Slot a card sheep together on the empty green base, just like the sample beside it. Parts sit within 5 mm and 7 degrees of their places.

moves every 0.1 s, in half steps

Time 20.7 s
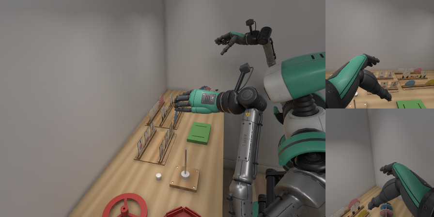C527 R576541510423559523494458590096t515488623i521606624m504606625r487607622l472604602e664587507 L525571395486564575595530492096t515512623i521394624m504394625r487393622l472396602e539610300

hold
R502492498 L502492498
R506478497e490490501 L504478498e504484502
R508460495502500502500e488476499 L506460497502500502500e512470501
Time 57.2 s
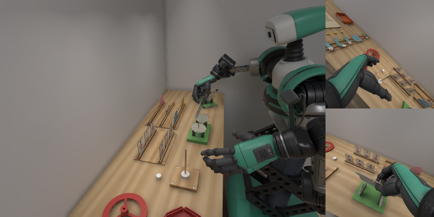C527 R544597448491593463404502528000t516540624i522554623m504553620r490540566l479539560e593583536 L537580350462546580584481551096t515512623i521394624m504394625r487393622l472396602e618626346

R500526500
hold
hold
hold
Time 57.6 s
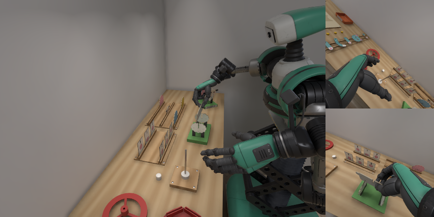C527 R544600448491593463404502528000t516540624i522554623m504553620r490540566l479539560e594585537 L537580350462546580584481551096t515512623i521394624m504394625r487393622l472396602e618626346

R498502500497496494500
R496504500493494489500
R496504502491492487500
R498504502491492487500
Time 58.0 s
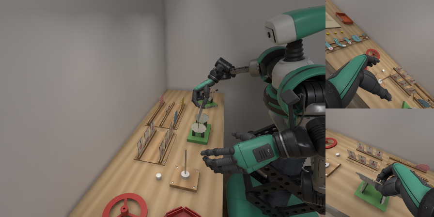C527 R543601448500591459403510523000t516540624i522554623m504553620r490540566l479539560e595586537 L537580350462546580584481551096t515512623i521394624m504394625r487393622l472396602e618626346

R498508502
R500514500
R500520500
R502526500498500500500
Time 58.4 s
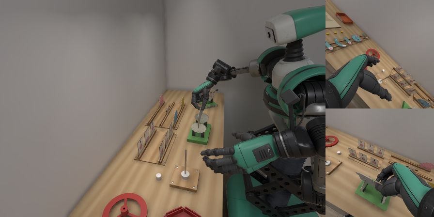C527 R543604448503590457403513522000t516540624i522554623m504553620r490540566l479539560e596588538 L537580350462546580584481551096t515512623i521394624m504394625r487393622l472396602e618626346

R502524504492500503500
R503520508486500505500
R501516508488502505500
R502516502
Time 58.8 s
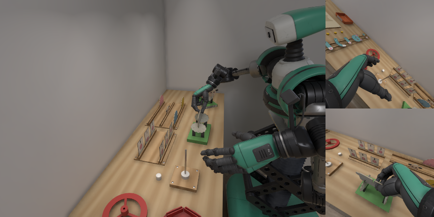C527 R544608449500587450403512522000t516540624i522554623m504553620r490540566l479539560e601592541 L537580350462546580584481551096t515512623i521394624m504394625r487393622l472396602e618626346

R500512496
R499506494
R499502494506500499500
R498504496512500495500e477484488
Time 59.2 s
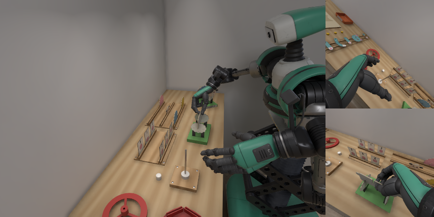C527 R543610448501588453403512522000t516540624i522554623m504553620r490540566l479539560e601593540 L537580350462546580584481551096t515512623i521394624m504394625r487393622l472396602e618626346

R498506498512500495500
R500510500
R500514500
R502522502502500500500
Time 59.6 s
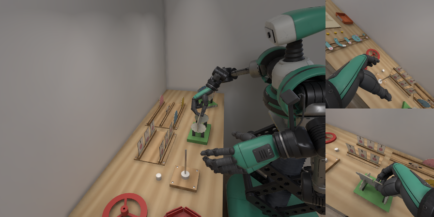C527 R543613448502590457403513523000t516540624i522554623m504553620r490540566l479539560e599591539 L537580350462546580584481551096t515512623i521394624m504394625r487393622l472396602e617626346

R502526502
R502524502
R500514500
R500506500
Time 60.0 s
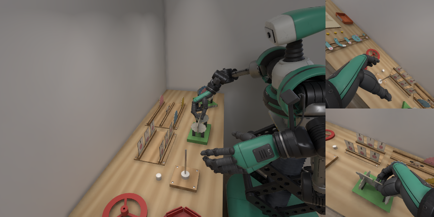C527 R544617448502590457403513523000t516540624i522554623m504553620r490540566l479539560e600593539 L537580350462546580584481551096t515512623i521394624m504394625r487393622l472396602e617626346

hold
hold
Rt500498499i499502500m500502500
Rt501498499
hold
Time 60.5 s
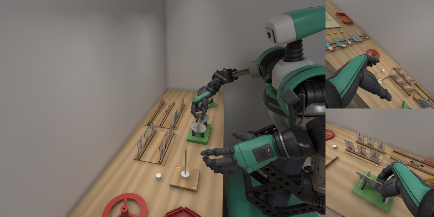C527 R543617448502590457403513523002t516538623i521556622m504555620r490540566l479539560e600593539 L537580350462546580584481551096t515512623i521394624m504394625r487393622l472396602e617626346

Rt501496500i500502500m500502500
Rt499494501m500502500
Rt498493501i500502500m500503501
Rt498495501i500504501m500504502
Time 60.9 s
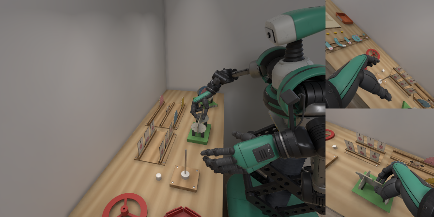C527 R543617448502590457403513523010t516532624i521558622m504557620r490540566l479539560e600593539 L537580350462546580584481551096t515512623i521394624m504394625r487393622l472396602e617626346

Rm500504502
Ri500504501m500504502
Ri500502501
hold
Rt500499500m500501501
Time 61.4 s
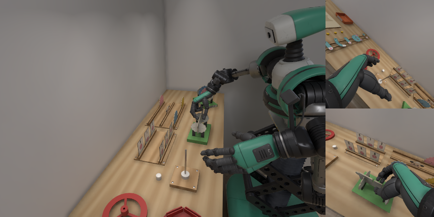C527 R543617448502590457403513523018t515530624i521563624m504562623r490540566l479539560e600593539 L537580350462546580584481551096t515512623i521394624m504394625r487393622l472396602e617626346

R502494500i500501501
R500476500
R498454504502500498500i500501501m500501501
R484440523512500497500i500501500
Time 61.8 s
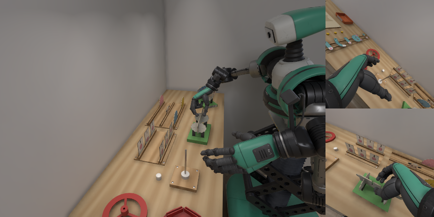C527 R543611449503591458404513523020t515529624i521564625m504564624r490540566l479539560e599591539 L537580350462546580584481551096t515512623i521394624m504394625r487393622l472396602e617626346

R468440547520500498500i500501500
R452456568526500496500m500501501
R445480580529500494500
R440496585531500495500e495462510
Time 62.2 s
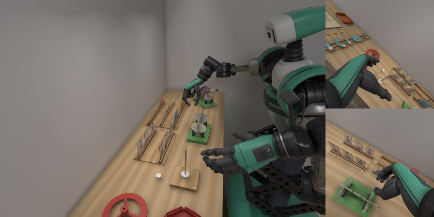C527 R533604464506597476404512525021t515529624i521565625m504565625r490540566l479539560e595583539 L537580350462546580584481551096t515512623i521394624m504394625r487393622l472396602e617626346

R440504587531500495500e497466508
R440508587531500495500e496472504
R442508585531500495500e494476499
R442510585530500497500e490478495
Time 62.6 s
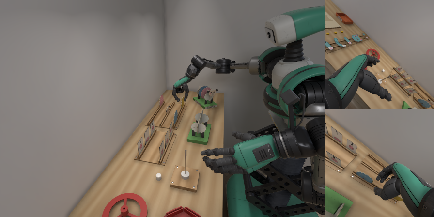C527 R521606483510599498404510527021t515529624i521565625m504565625r490540566l479539560e594577540 L537580350462546580584481551096t515512623i521394624m504394625r487393622l472396602e617626346

R440508585530502497500e491480493
R440510585531502495500e487482489
R440510585531500495500e485482485
R441510583531500495500e485484483
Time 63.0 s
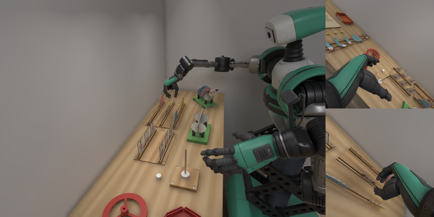C527 R510608499514598517405509529021t515529624i521565625m504565625r490540566l479539560e592573538 L537580350462546580584481551096t515512623i521394624m504394625r487393622l472396602e617626346

R441510583530500497500e482484478
R443512583531500495500
R443512583531500495500
R447518576526500496500
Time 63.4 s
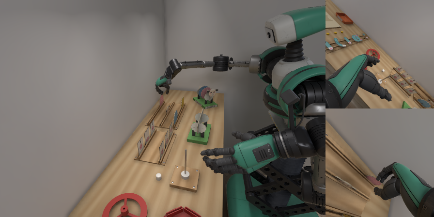C527 R496610520519590539405507531021t515529624i521565625m504565625r490540566l479539560e587570532 L537580350462546580584481551096t515512623i521394624m504394625r487393622l472396602e618626346

R454522562522500498500
R470526540516500499500
R484528519512500499500
R494522505
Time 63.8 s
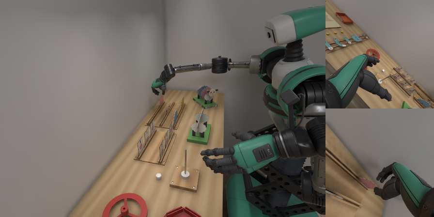C527 R491615528521585548405505532021t515529624i521565625m504565625r490540566l479539560e584571527 L537580350462546580584481551096t515512623i521394624m504394625r487393622l472396602e617626346

hold
hold
R502500500
hold
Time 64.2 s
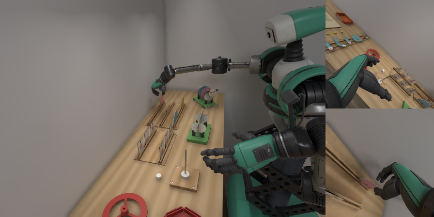C527 R491616528521585549405505532021t515529624i521565625m504565625r490540566l479539560e584571526 L537580350462546580584481551096t515512623i521394624m504394625r487393622l472396602e617626346

R500502500
R500520502
R501538506
R501546506
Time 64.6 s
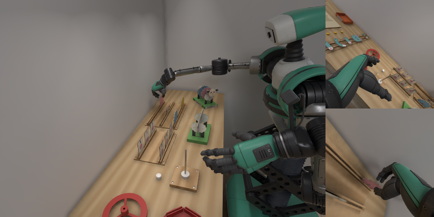C527 R491621529521585548405505532021t515529624i521565625m504565625r490540566l479539560e584573527 L537580350462546580584481551096t515512623i521394624m504394625r487393622l472396602e617626346

R502538504
R502524498
hold
R500500500
hold
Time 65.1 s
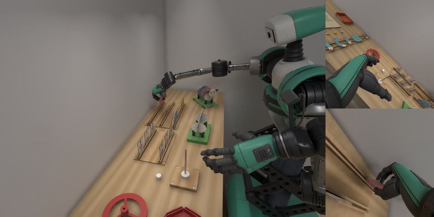C527 R491625529521585548405505532021t515529624i521565625m504565625r490540566l479539560e585576526 L537580350462546580584481551096t515512623i521394624m504394625r487393622l472396602e617626346

hold
Rt499503500i501498500m499498500
Rt500505500i501496499m500496499
Rt500505500i501496499
Rt501506499i500496499m500496498
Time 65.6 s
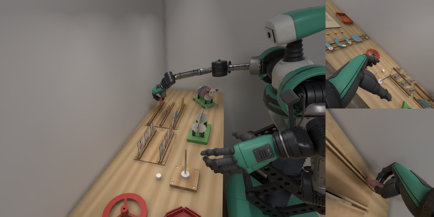C527 R491625529521585548405505532013t514533624i522561624m504561624r490540566l479539560e585576526 L537580350462546580584481551096t515512623i521394624m504394625r487393622l472396602e617626346

Rt501507499i499496499m500496498
Rt501507499i499496499m500496498
Rt501506499i500496499m500496498
Rt501507498i500496498m500496498
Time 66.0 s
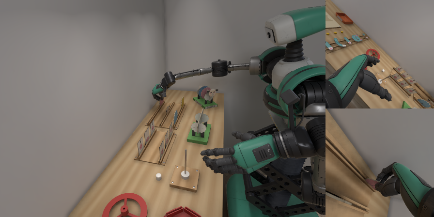C527 R491625529521585548405505532001t516541623i522556623m504556622r490540566l479539560e585576526 L537580350462546580584481551096t515512623i521394624m504394625r487393622l472396602e617626346

Rt501508498i500496499m500496498
Rt501508497i500496498
hold
Rm501496498
R500496500i499496499
R502476500500498500500e501484508
R504452496500494500500e505474516
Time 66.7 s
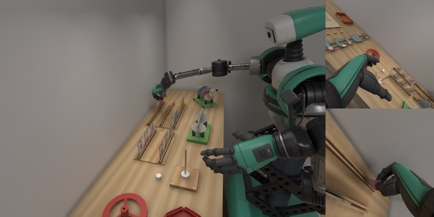C527 R491624529520585549405505531000t516542623i521556623m505556621r490540566l479539560e585574527 L537580350462546580584481551096t515512623i521394624m504394625r487393622l472396602e617626346

R516434481500484500500e515472533
R529432462498472500500e522478544
R541440447498464498500e532480551
R550454438500462498500
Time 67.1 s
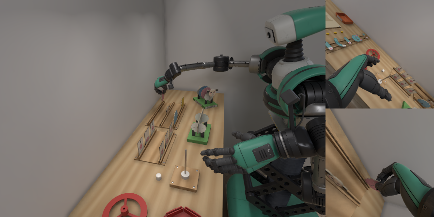C527 R496611522512585551401505514000t516542623i521556623m505555621r490540566l479539560e589569535 L537580350462546580584481551096t515512623i521394624m504394625r487393622l472396602e617626346

R554468430500462498500
R556476429500462498500
R557480427498462496500
R559482427498462496500
